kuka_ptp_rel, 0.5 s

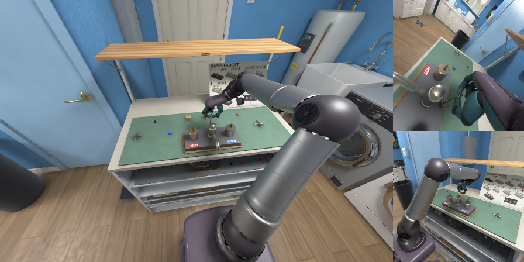R joints 47 32 47 81 21 73 -92, 539 0 134, 3 9 -100, 17 98 10, 1, tips 17 34 106, 19 56 108, 6 44 65, -10 42 58, -22 41 52. Torso joints 552. Base. Head -7 46. Camera 21 142 580, 69 -9 -72, -13 -99 0

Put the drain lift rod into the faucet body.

PTP_REL {A1 0.59, A2 -0.78, A3 -0.28, A4 1.80, A5 0.85, A6 -2.41, A7 0.70}
GRIP(0.0)
